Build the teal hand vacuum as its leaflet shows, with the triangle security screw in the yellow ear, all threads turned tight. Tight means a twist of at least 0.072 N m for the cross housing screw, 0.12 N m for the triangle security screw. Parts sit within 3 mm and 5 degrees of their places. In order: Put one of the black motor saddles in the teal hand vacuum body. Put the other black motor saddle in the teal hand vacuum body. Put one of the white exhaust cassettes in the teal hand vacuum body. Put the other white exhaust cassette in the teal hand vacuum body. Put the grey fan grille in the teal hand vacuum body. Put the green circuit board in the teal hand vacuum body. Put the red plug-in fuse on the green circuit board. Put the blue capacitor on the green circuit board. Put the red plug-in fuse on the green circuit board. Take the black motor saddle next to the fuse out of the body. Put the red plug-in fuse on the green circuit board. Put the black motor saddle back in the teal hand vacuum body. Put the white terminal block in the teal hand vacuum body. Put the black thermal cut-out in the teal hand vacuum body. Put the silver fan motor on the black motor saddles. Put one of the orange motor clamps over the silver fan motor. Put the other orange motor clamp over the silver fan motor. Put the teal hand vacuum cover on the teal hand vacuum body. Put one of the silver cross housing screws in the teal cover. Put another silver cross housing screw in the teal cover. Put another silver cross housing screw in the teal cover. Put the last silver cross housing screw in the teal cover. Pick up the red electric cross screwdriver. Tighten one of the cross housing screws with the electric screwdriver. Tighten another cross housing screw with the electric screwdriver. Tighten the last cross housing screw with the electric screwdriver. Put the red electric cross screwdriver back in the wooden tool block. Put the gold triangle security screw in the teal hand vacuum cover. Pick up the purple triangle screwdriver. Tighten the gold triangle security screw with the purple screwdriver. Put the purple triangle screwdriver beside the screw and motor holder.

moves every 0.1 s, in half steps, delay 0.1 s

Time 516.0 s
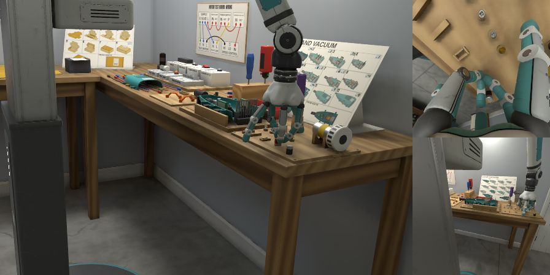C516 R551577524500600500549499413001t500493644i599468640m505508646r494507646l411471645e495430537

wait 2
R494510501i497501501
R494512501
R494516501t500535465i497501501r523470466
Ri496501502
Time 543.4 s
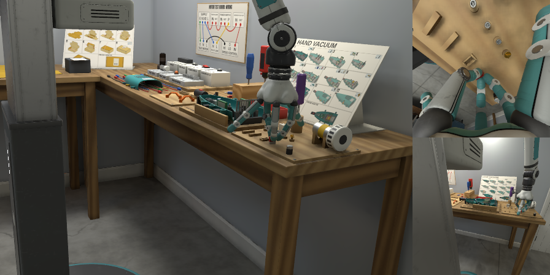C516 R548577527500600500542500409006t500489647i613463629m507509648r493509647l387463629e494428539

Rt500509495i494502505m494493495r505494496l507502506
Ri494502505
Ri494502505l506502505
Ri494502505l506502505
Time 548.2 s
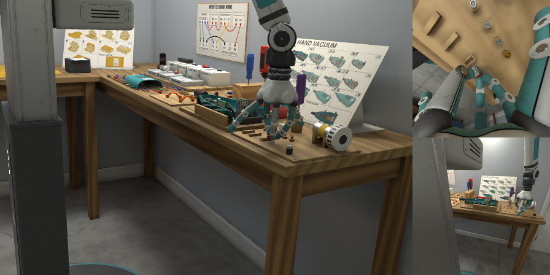C516 R548577528500600500542500409004t500482649i611464629m506501643r494501643l388463629e494428539

Rt500516495
Rt500522494
Rt500521494r507497496
Rt500518493
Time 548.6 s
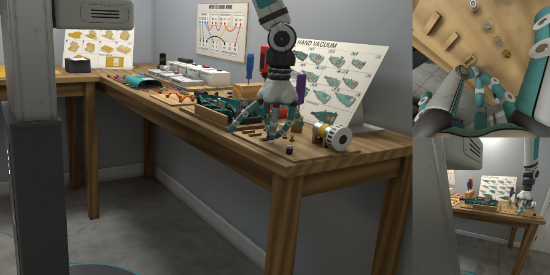C516 R548577528500600500542500409001t500488649i611464629m506502643r494503644l388463629e494428539

Rt500514493m493493493r508492493
Rt500513493m493491492r508490492
hold
hold
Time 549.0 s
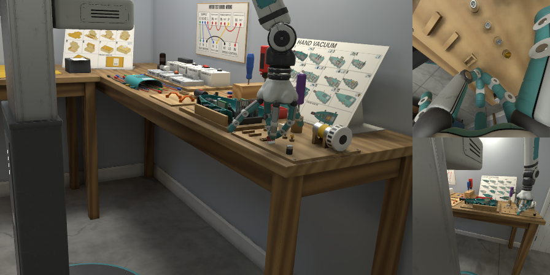C516 R548577528500600500542500409000t500490650i611464629m506501643r494504645l388463629e494428539

hold
hold
hold
hold
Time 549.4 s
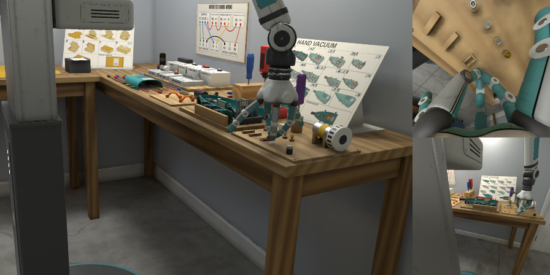C516 R548577528500600500542500409000t500490650i611464629m507499642r494504645l388463629e494428539

R497500501
hold
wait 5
Rt500509495i501500500m498508503r501502500l499500500
Rt500513493i500500501m497506502r503500499l501500501
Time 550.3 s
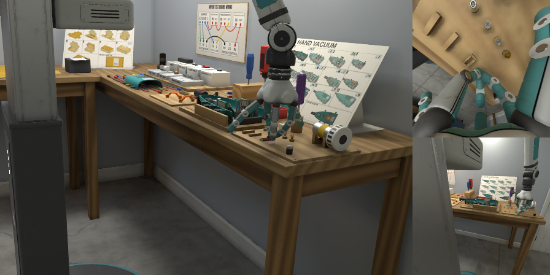C516 R548577528500600500542500409000t500490650i611464629m507499642r494504645l388463629e494428539

Rt500515491i497501503m495503500r505497497l504501504
Rt500511494i494502505m495498498r505493496l506502505
Rt500508496i494502505m496498498r505493496l506502505
R498498499i494502505m496497498l506502505
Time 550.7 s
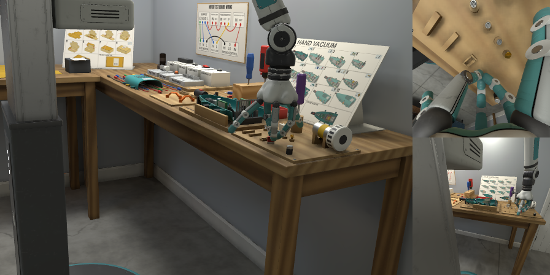C516 R548577528500600500542500409002t500494647i609465632m507505644r493509647l392464632e494428539

Rt500507497i494502505l506502505
Rt500507496i494502504l506502504
Ri494502504m496497497l506502504
Rt500507496i494502504l506502504
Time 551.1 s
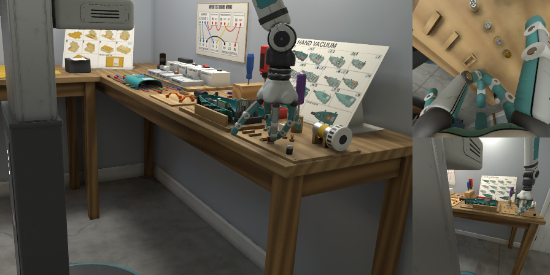C516 R548577527500600500542500409002t500493648i602467638m507505645r493509647l399467638e494428539

Ri494502504l506502504
Ri494502504m496497497r506492495l506502503
Ri494502504l506502503
hold
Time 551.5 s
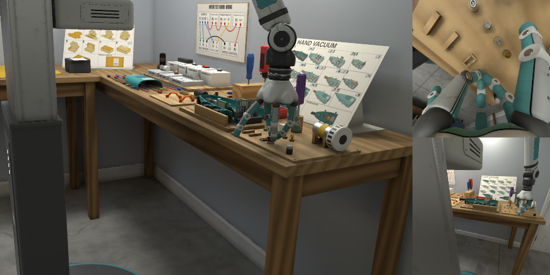C516 R548577527500600500542500409002t500493648i595469642m506504644r493509647l406469642e494428539

Rt500505497i497501501m497498498r504494496
Rt500502499i501500499m499499499r501498499l499500500
Rt500500499i503499498m500501500r500501500l498499499
Rt500499500m500501500r500501500
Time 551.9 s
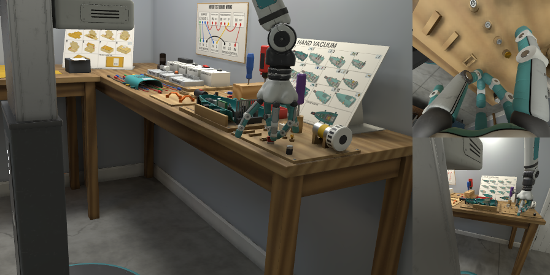C516 R548577527500600500542500409003t500492648i592470644m507504644r493509647l407470643e494428539

Rm500501500r500501500
Rt500499500m501501500r499501500
hold
hold
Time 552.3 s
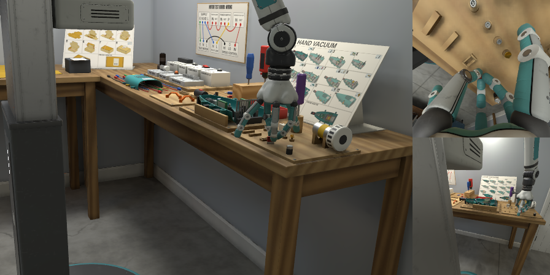C516 R548577527500600500542500409006t500490648i595469642m508505644r492511647l406469642e494428539

Ri501499499m500501500l499500499
Rt500498499i509497494m499502501r501499499l490497494
Rt500499499i512496492m499503502r501498500l489497493
Ri512496492m499502502r502498500l489497493
Rt500500499i509497493m499501501r502498500l491497493
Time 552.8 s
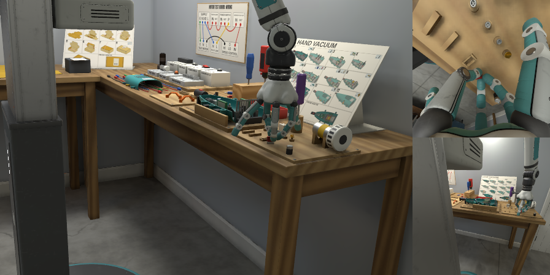C516 R548577527500600500542500409007t500489647i605466636m507508646r492510647l396466636e494428539

Ri507498494l493498494
Rl494498495
hold
hold
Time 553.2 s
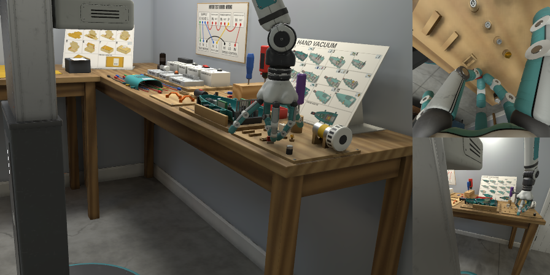C516 R548577527500600500542500409006t500489647i611464630m507508646r493509647l389464630e494428539

Rt500497500m501503500r499502499
Rt500495500i501500499m502504500r498503499l499500500
Rt500496500
hold
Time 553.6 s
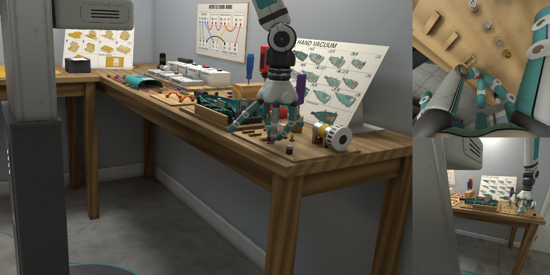C516 R548577527500600500542500409013t500485647i612464629m509511646r492511646l387463629e494428539

hold
hold
R497498501501504498500
R497498501501512498500
R496498500500520500500
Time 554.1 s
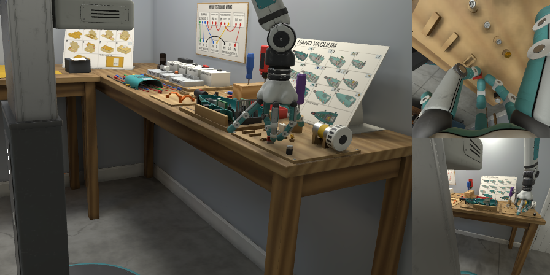C516 R548577528500600500538500408014t500485647i612464629m509512646r491512646l387463629e494428539

R496498500500524500500
R496498500500524500500
R496498500500522500500
R494498501500522500500
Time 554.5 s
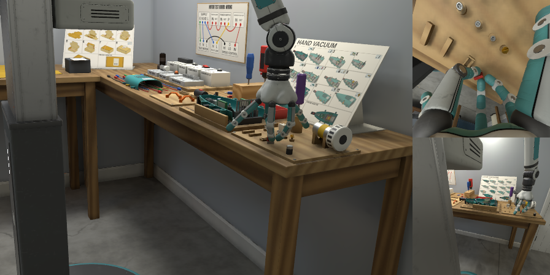C516 R547577527500600500521500402014t500485647i612464629m509512646r491512646l387463629e494428539

R494498501500524500500
R496498500500520500500
hold
hold
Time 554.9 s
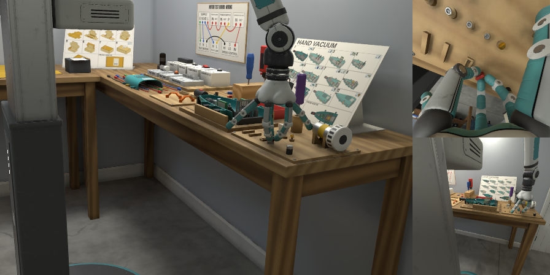C516 R546577527500600500508500400014t500485647i612464629m509512646r491512646l387463629e494427539

hold
R499496502
R501496503500498500500
hold
hold
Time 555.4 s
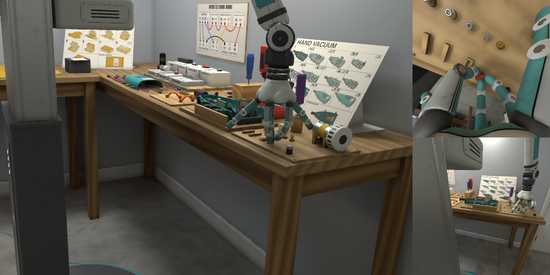C516 R547577528500600500509500400014t500485647i612464629m509512646r491512646l387463629e494427539

hold
Rt500503500m498498500r502498500
Rt500505500m497497500r503496500
Rt500505500
Rt500505500m497496500r503496500
Rt500505500m497496500r503496500
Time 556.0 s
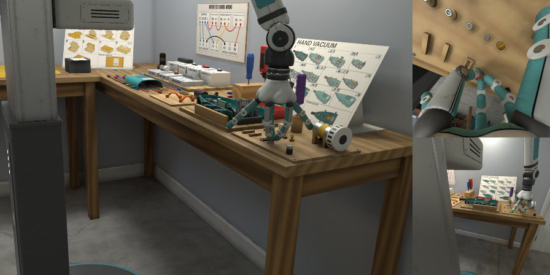C516 R547577528500600500509500400008t500489647i612464629m507510647r493509647l387463629e494427539

Rt500501500m499500500r502498500
Rt500504497i499500501m498497497r503497497l501500501
Rt500507495i497501503m496495495r505494495l503501503
Rt500509494i494502505m495493495r505493494l506502505
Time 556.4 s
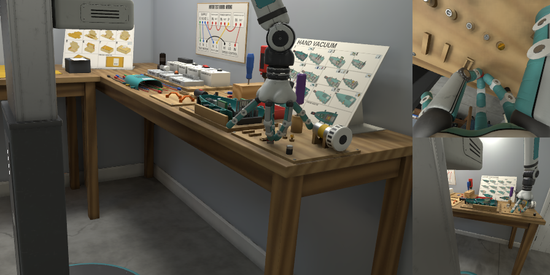C516 R547577528500600500509500400006t500490647i612464629m507509647r493509647l388463630e494427539

Ri494502505m495494496l507502506
Ri494502505l506502505
Ri494502505l506502505
Ri494502504l506502505
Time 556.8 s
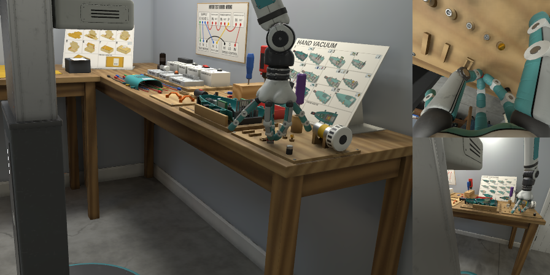C516 R547577528500600500509500400004t500491646i606466635m507509646r494508646l395466636e494427539

Ri494502504l506502504
Ri494502504l503501502
Ri493502504
Ri493502504l503501502
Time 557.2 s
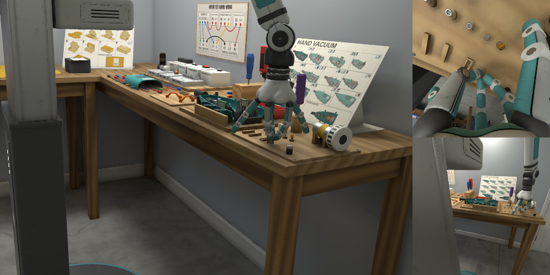C516 R547577528500600500509500400004t500491646i599468640m507509646r494508646l401468640e494427539

Ri493502504
hold
Ri495501503
hold
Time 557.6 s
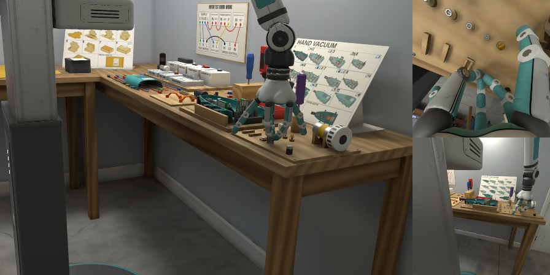C516 R547577528500600500509500400004t500491646i592470644m507509646r494508646l403469642e494427539

Rt500504498i499500500m498497498r503497498
Rt500499500i502500499m500499500r500499500
Rm500501500r500501500
Rm500501500r499501500
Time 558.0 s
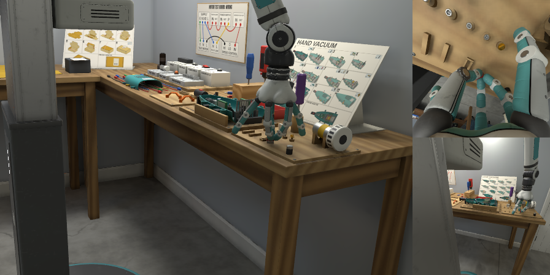C516 R547577528500600500509500400006t500490647i590471644m507509647r493509647l403469642e494427539

Rt500500499m501501499
Rt500499500m501501500r499501500
Rt500499500
hold
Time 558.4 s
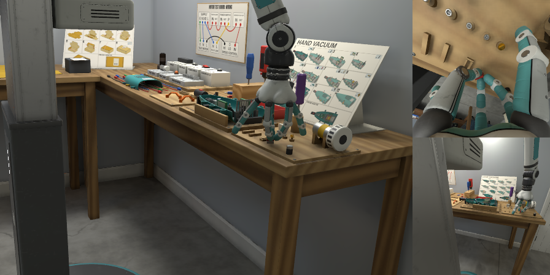C516 R547577528500600500509500400009t500489646i591470644m508510646r492510647l403469642e494427539

R497498501t500499500i508497495m499500500l494498496
R494498501498498499500t500499500i513496492l491497493
Ri513496492l488496491
Rt500499500i512496492l489497491
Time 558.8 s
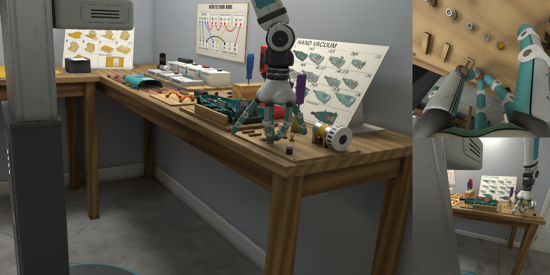C516 R546577528500600499510499400010t500488646i600468639m508511646r492510647l398467638e494427539

Ri510497492l492497493
Ri507497494l496499496
Rl496499496
Ri504499496
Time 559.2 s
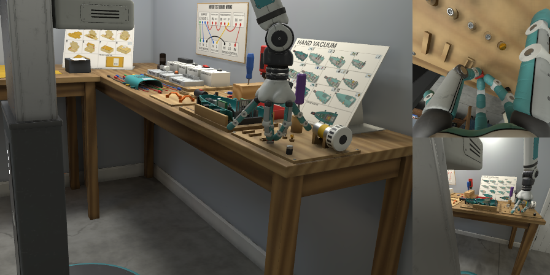C516 R546577528500600499510499401010t500487646i610464631m508510646r492510647l391465633e494427539

Ri502499498l496499496
Rt500503500m498497500r503497499
Rt500505500m497496500r504496499
Rr504496500
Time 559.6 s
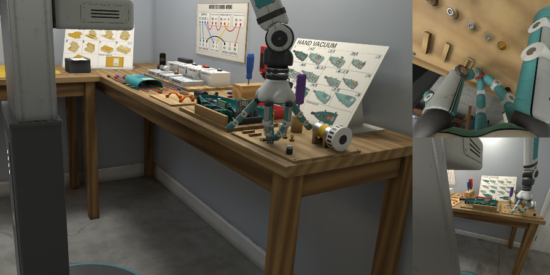C516 R546577528500600499510499401007t500489647i612463630m507509647r493509647l391465632e494427539

Rt500499500i501500499m499499500
Rt500503498m498497498r503497498l497499497
Rt500507495i498501502m496495495r504495495l499499499
Rt500510494i494502505m494493494r505494494l503501503
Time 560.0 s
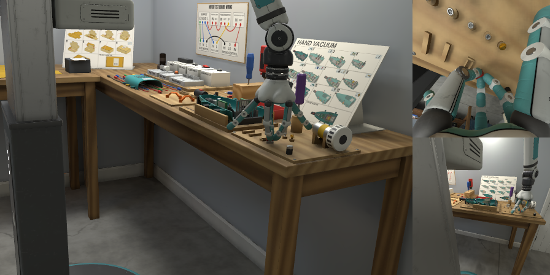C516 R546577528500600499510499400005t500489647i611464631m507508647r494507647l391465633e494427539

Rt500509495i492503506m494494495l506502504
Ri492503506l507502505
Ri496502503l506502505
Ri499500501l506502504
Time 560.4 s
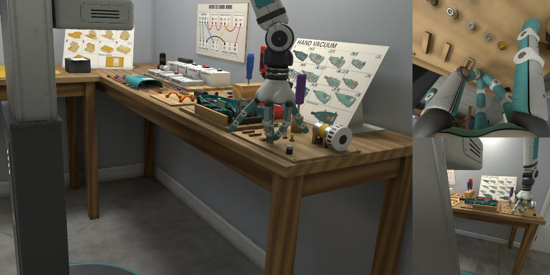C516 R546577528500600499510499401004t500490646i599468641m506508646r494508646l397467638e494427539

Rl506502504
hold
Rr506494496l505501503
hold
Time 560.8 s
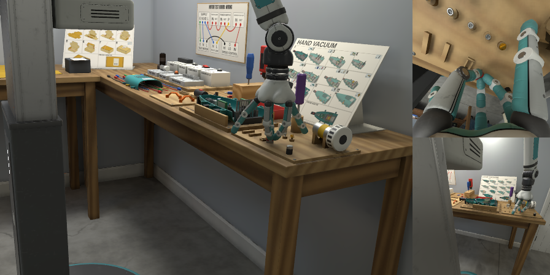C516 R546577528500600499510499401004t500490646i600467640m506508646r494508646l403469642e494427539

Rl504501502
hold
hold
R497496501l502501501
R497492501
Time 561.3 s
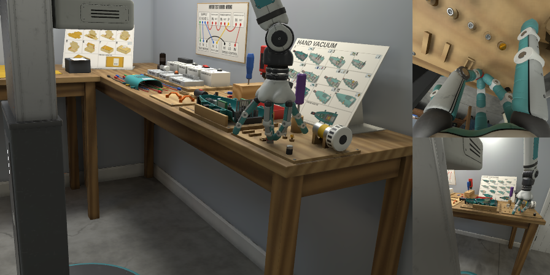C516 R546577528500600499510499400004t500490646i600467640m507508646r494508647l408470644e494427539

R497486501
R497482501l502501501
R497478501
R497472501
